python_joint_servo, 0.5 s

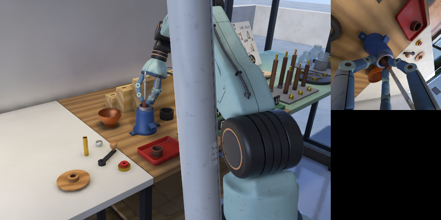R joints 24 41 66 25 83 -137, 518 -140 123, -13 44 -89, -23 86 46, 28, tips 0 -35 147, 13 7 148, -14 7 148. Torso joints 190. Base. Camera -306 468 552, 69 -59 -42, -64 -77 3
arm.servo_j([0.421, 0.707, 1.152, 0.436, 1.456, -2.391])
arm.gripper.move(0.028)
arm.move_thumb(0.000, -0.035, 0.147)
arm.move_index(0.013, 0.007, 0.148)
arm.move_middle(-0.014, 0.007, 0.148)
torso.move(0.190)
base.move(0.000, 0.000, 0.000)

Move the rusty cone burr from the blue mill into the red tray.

arm.servo_j([0.425, 0.688, 1.138, 0.437, 1.485, -2.373])
arm.gripper.move(0.011)
arm.move_index(0.002, 0.002, 0.143)
arm.move_middle(-0.003, 0.003, 0.143)
